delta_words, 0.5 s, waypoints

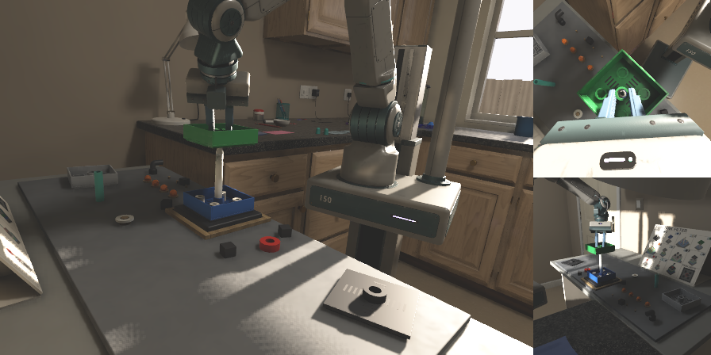R -89 90 684, -1 87 49, 100 0 3, 23. Camera 295, 2 26 97, 100 -7 0

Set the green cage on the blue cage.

R left 1 down 56 away 1 tipaway 0 close 8
